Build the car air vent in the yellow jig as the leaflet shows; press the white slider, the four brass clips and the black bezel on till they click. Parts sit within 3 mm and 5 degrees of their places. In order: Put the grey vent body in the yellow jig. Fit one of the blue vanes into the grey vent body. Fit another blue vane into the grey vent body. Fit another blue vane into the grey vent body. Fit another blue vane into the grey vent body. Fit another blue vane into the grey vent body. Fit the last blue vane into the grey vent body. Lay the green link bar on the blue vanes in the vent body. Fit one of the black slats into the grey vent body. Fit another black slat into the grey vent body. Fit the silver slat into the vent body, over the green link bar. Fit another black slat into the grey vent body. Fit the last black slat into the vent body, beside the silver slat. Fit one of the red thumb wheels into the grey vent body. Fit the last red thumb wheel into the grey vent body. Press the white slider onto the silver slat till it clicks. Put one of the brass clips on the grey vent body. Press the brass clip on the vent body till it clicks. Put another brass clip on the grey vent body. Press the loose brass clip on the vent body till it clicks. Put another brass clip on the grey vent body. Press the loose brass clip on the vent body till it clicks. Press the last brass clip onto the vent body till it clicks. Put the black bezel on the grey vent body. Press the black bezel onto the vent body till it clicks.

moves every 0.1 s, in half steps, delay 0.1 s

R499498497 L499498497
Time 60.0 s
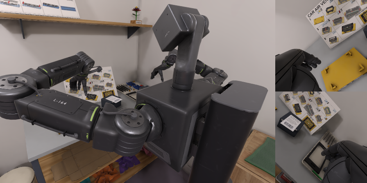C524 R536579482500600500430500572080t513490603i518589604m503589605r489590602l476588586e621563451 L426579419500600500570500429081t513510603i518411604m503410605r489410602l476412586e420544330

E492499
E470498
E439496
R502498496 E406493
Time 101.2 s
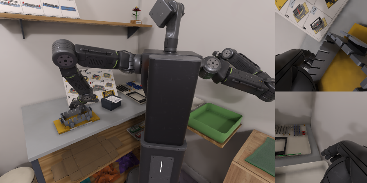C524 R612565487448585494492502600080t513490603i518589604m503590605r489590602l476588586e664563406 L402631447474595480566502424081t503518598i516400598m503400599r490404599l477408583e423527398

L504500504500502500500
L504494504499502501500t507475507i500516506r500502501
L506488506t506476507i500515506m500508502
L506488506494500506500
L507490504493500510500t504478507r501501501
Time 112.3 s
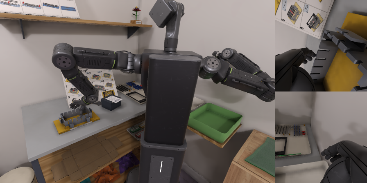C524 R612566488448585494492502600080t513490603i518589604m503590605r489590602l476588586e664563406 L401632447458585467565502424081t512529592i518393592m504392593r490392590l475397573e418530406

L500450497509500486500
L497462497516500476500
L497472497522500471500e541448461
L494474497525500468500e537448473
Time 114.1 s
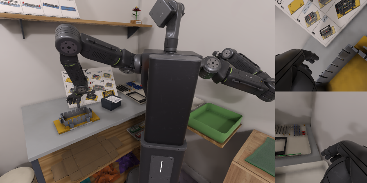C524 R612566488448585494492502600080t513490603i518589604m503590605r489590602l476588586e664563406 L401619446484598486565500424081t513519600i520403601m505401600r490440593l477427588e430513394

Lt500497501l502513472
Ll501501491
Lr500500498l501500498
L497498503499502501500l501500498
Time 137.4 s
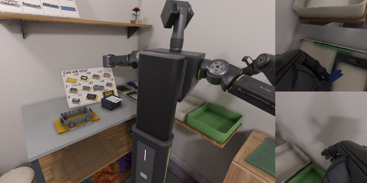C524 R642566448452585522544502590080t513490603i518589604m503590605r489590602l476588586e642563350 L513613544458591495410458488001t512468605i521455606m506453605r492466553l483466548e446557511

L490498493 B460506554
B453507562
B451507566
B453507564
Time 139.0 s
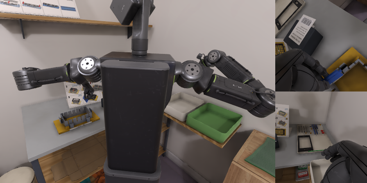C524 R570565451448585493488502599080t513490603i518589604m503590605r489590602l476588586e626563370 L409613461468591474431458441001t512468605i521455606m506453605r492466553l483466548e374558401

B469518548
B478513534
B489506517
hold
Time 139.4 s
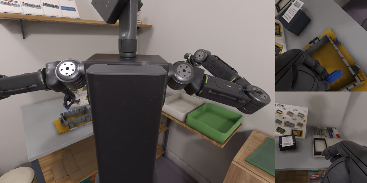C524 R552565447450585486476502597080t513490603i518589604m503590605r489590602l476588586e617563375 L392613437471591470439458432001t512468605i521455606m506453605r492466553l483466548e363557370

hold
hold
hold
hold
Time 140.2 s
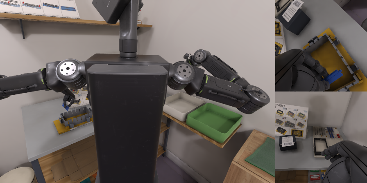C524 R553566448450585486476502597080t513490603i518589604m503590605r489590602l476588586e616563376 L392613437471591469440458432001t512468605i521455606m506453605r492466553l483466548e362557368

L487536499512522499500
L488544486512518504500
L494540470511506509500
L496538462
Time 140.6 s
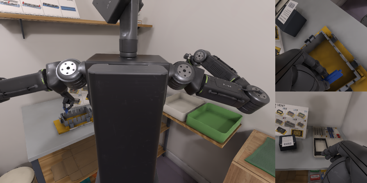C524 R553566448450585486476502597080t513490603i518589604m503590605r489590602l476588586e616563376 L390619437468592477434461436001t512468605i521455606m506453605r492466553l483466548e363559366

L492534464
L492524474
hold
L498504494
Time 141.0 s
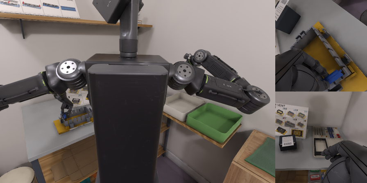C524 R553566448450585486476502597080t513490603i518589604m503590605r489590602l476588586e616563376 L389624432465591478436460435001t512468605i521455606m506453605r492466553l483466548e367565358

hold
hold
L501504502498498501500
L501506502
L502508503
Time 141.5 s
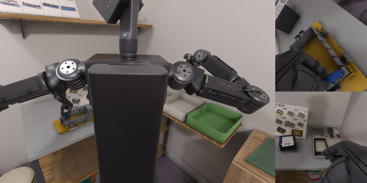C524 R553566448450585486476502597080t513490603i518589604m503590605r489590602l476588586e616563376 L389624432465591478436460435001t512468605i521455606m506453605r492466553l483466548e367565358

L502510503
L506518505502500499500
L508524504
L508524504
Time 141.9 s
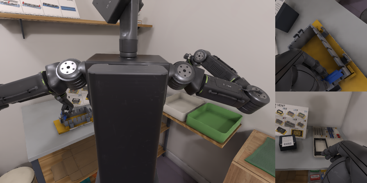C524 R553566448450585486476502597080t513490603i518589604m503590605r489590602l476588586e616563376 L390627432465591477436459434001t512468605i521455606m506453605r492466553l483466548e366564360

L508520504
L507514503e495490513
L506512501
L502514499
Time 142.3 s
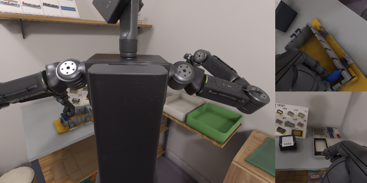C524 R553566448450585486476502597080t513490603i518589604m503590605r489590602l476588586e616563376 L391630433465591478436460434001t512468605i521455606m506453605r492466553l483466548e365563362

L499518498
L499514498
hold
hold
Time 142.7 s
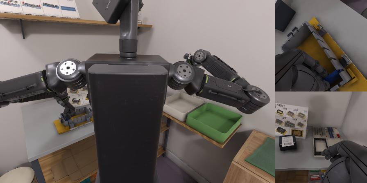C524 R553566448450585486476502597080t513490603i518589604m503590605r489590602l476588586e616563376 L391633433465591478436460434001t512468605i520456605m506453605r492466553l483466548e365563363

hold
L502500499t501497499i500501500
L503500501t500499500m500501500
Lt500501500i500499500m500499500
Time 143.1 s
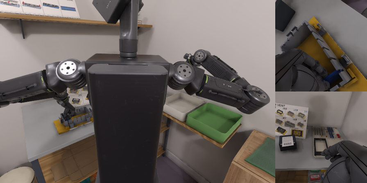C524 R553566448450585486476502597080t513490603i518589604m503590605r489590602l476588586e616563376 L391633433465591478436460434001t512468605i521455606m506453605r492466553l483466548e365563363

L503496501t500501500m500498500
L503480501t500502500i500497500m500497500
L502464499t500502500i500497500m500497500
L502456499t500503500i500494500m500497500r500500501l500500501
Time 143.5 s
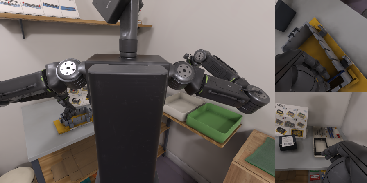C524 R553566448450585486476502597080t513490603i518589604m503590605r489590602l476588586e616563376 L391632434465591478436460434005t512470605i521454606m506451606r492466553l483466548e364562364

L501456497r500500502
L501470497l500500501
L499484498l500500501
Lt501500500i499500500r500500501
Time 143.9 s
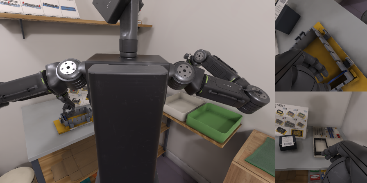C524 R553566448450585486476502597080t513490603i518589604m503590605r489590602l476588586e616563376 L391625434465591478436460434011t512473605i521449606m506449605r492466554l482466549e365563361

hold
Ll500501501
hold
L498492504
L491476516
L483462531501498497500
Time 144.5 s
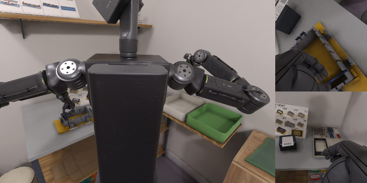C524 R553566448450585486476502597080t513490603i518589604m503590605r489590602l476588586e616563376 L391625434465591478436460434011t513473605i520449606m506449606r492466555l482467550e365563362

L473452545502494492500
L467454551509494489500
L467464551521498488500
L468478546528504491500
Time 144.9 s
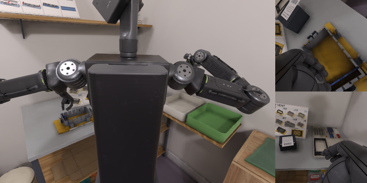C524 R553566448450585486476502597080t513490603i518589604m503590605r489590602l476588586e616563376 L388618441469593478436463432011t513473605i520449606m506449606r492466555l482467550e364560366

L471488539530506494500
L479494529525506498500
hold
hold
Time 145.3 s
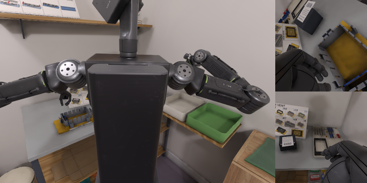C524 R553566448450585486476502597080t513490603i518589604m503590605r489590602l476588586e616563376 L383615448473596493433477429011t513473605i520449606m506449606r492466555l482467550e365564364

hold
hold
hold
B502499496
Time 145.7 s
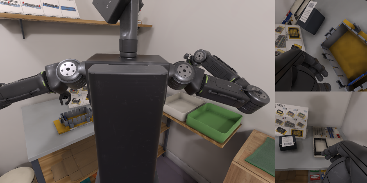C524 R553566448450585486476502597080t513490603i518589604m503590605r489590602l476588586e616563376 L382615449473596497433479429011t513473605i520449606m506449606r492466555l482467550e365565363

B508494485
B517488469
B525482454
B532478443
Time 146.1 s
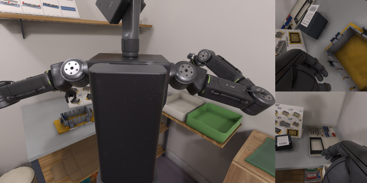C524 R560565448449585489482501598080t513490603i518589604m503590605r489590602l476588586e619563374 L391615460473596499428479433011t513473605i520449606m506449606r492466555l482467550e368565373

B535474436
B537473432
B536473433
B533476439
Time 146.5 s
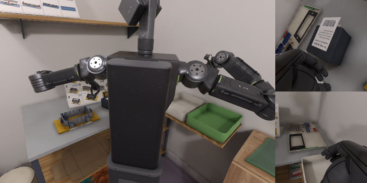C524 R588566450448585499502502600080t513490603i518589604m503590605r489590602l476588586e629563364 L423615495473596503417479449011t513473605i520449606m506449606r492466555l482467550e382565411

B527480449
B520485462
B512491477
B506497489
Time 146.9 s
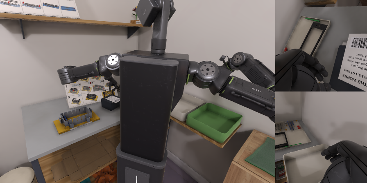C524 R607566447448585506516502599080t513490603i518589604m503590605r489590602l476588586e636563355 L451615514474596507411478461011t513473605i520449606m506449606r492466555l482467550e399565440

B508499487
B518497473
B528494457
B536492445
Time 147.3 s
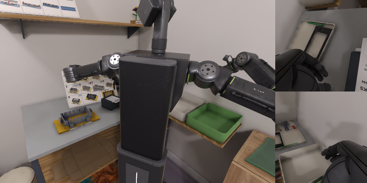C524 R611565444449585510522501598080t513490603i518589604m503590605r489590602l476588586e637563353 L460615522475596510408480467011t513473605i520449606m506449606r492466555l482467550e405565451

B542490436
B544489432
B543489433
B540491438
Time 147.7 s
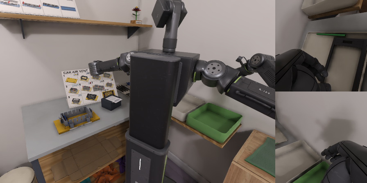C524 R632566442451585520540502591080t513490603i518589604m503590605r489590602l476588586e638563346 L499616547477596514403479485011t513473605i520449606m506449606r492466555l482467550e428565485

B534493447
B526494460
B516496475
hold
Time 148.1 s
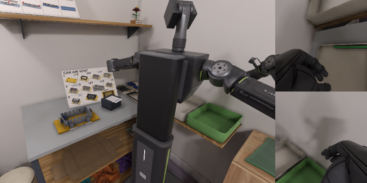C524 R646566436455585526553502585080t513490603i518589604m503590605r489590602l476588586e637563339 L529616560479596517402478500011t513473605i520449606m506449606r492466555l482467550e453565511

hold
hold
hold
hold
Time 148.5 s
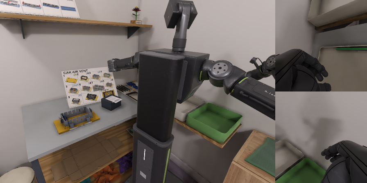C524 R646565434455585527554502584080t513490603i518589604m503590605r489590602l476588586e637563338 L530615559479596517402479500011t513473605i520449606m506449606r492466555l482467550e456565513

hold
hold
hold
hold
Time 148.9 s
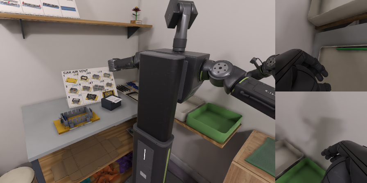C524 R647566435455585527554502584080t513490603i518589604m503590605r489590602l476588586e637563339 L530615560479596517402479500011t513473605i520449606m506449606r492466555l482467550e456565513

hold
hold
R500502498 L500502498
R498512498e500514500 L498512498e500514500
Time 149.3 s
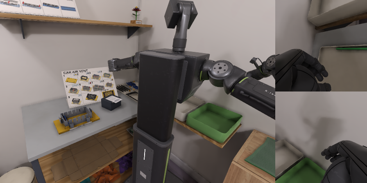C524 R646566435455585527554502584080t513490603i518589604m503590605r489590602l476588586e637563339 L530615560479596517402479500011t513473605i520449606m506449606r492466555l482467550e456565513

R498530498e500530500 L498528498e500530500
R498544498e500546500 L498544500e500546500
R500550500e502552500 L500550500e500552500
R500542500e502544500 L500542500e500546500
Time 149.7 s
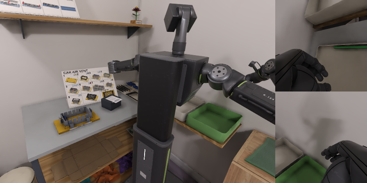C524 R646571435455585527554502584080t513490603i518589604m503590605r489590602l476588586e637567339 L530621560479596517402479500011t513473605i520449606m506449606r492466555l482467550e456569513

R500526500e502528500 L500526498e500530500
R498510498
hold
hold
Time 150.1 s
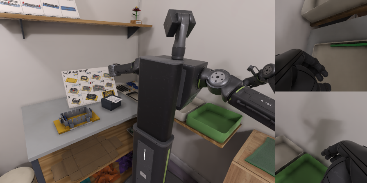C524 R646575435455585527554502584080t513490603i518589604m503590605r489590602l476588586e637573339 L530625560479596517402479500011t513473605i520449606m506449606r492466555l482467550e456575513

hold
L487500520500494498500
L473502542502486498500
L456504574503476496500
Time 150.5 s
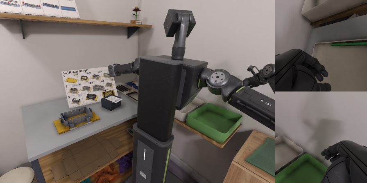C524 R646575435455585527554502584080t513490603i518589604m503590605r489590602l476588586e637573339 L529625561479596517402479498011t513473605i520449606m506449606r492466555l482467550e456575513

L445506595505468495500
L434506609505464493500
L431506617507462493500e509490518
L429506618507460491500e514484527
